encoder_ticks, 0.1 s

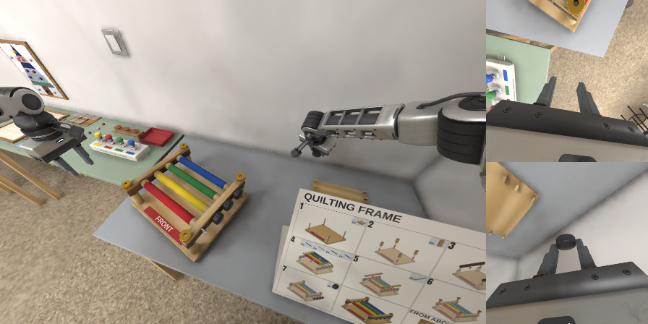R joints 89 26 -121 65 -116 63 -77, 624 -295 124, 39 -43 -82, 75 67 1, 35. L joints 99 63 -116 65 102 -76 -108, 483 498 182, 0 0 -100, -95 31 0, 40. Torso joints 468. Base. Head 0 45. Camera 121 0 563, 71 0 -71, 0 -100 0
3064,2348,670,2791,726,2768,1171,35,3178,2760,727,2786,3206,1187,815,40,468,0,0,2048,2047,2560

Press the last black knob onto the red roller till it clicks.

3070,2350,672,2795,730,2775,1166,0,3179,2758,728,2785,3206,1184,816,40,468,0,0,2048,2047,2560
